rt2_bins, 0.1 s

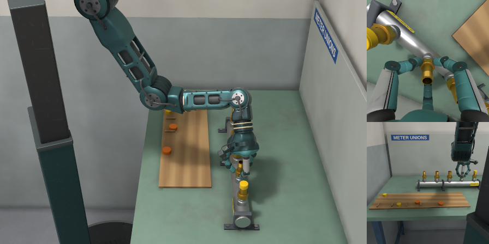R 421 -305 927, 0 1 -100, 20 98 0, 29, tips 0 -24 152, 19 11 153, -20 11 153. Base. Camera -158 -1288 1960, 29 75 -60, 93 -36 0

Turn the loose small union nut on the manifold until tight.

0 128 128 128 128 128 170 197 128 127 128 129 128 128 127 129 128 128 128 128
